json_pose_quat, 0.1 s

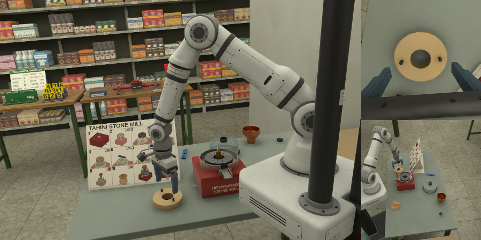R 437 315 81, 0 0 -100, 99 10 0, 106. Base. Camera -403 692 648, 83 -46 -32, -50 -86 -8
{"arm": {"position": [0.437, 0.315, 0.081], "rotation": [0.001, -0.670, -0.742, 0.002], "gripper": 0.106}, "base": [0.000, 0.000, 0.000]}

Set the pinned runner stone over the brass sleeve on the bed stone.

{"arm": {"position": [0.437, 0.316, 0.078], "rotation": [0.002, -0.670, -0.742, -0.001]}}
